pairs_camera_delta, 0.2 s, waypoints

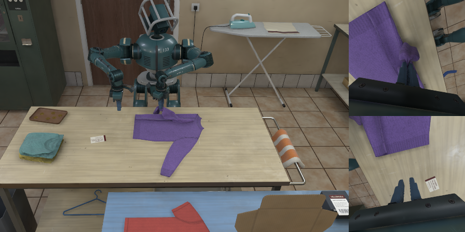R -318 -50 1810, -3 80 59, 4 59 -80, 15. L -82 -59 1951, -2 81 59, 56 -47 68, 4. Base. Camera 2050, 3 -80 -59

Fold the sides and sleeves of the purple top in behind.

R: position x=-2 y=+1 z=-1 | L: position x=-10 y=+10 z=-16 rotation rx=+0.2 ry=-6.0 rz=-4.4 grip=-1
